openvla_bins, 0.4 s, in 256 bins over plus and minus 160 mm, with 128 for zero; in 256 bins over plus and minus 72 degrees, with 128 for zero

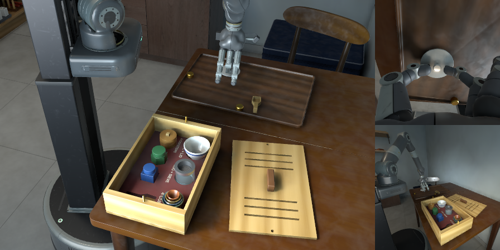R 172 -232 1696, -1 78 62, -21 61 -77, 27, tips 0 -26 158, 30 125 157, 0 24 160, -30 125 157. Base. Camera 936, 1 -77 -64

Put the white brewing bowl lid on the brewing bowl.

128 129 130 128 128 128 45 128 128 128 128 128 128 128 128 128 128 128 128 128 128 128
